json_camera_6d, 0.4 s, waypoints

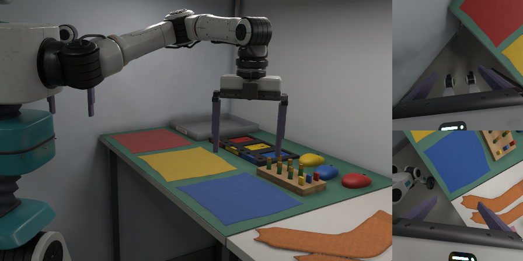R 115 41 908, -2 96 27, 99 6 -13, 128. L -426 -65 1364, -2 96 27, 99 6 -13, 128. Base. Camera 474, 2 -96 -27
{"right": {"position": [0.115, 0.041, 0.908], "rotation": [0.146, -0.267, 0.953, 0.989, 0.062, -0.135], "gripper": 0.128}, "left": {"position": [-0.426, -0.065, 1.364], "rotation": [0.144, -0.266, 0.953, 0.989, 0.061, -0.133], "gripper": 0.128}, "base": [0.000, 0.000, 0.000]}

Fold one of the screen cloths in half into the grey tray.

{"right": {"position": [0.116, 0.042, 0.906], "rotation": [0.147, -0.267, 0.952, 0.989, 0.063, -0.135], "gripper": 0.128}, "left": {"position": [-0.424, -0.065, 1.363], "rotation": [0.145, -0.267, 0.953, 0.989, 0.062, -0.133], "gripper": 0.128}, "base": [0.000, 0.000, -0.165]}
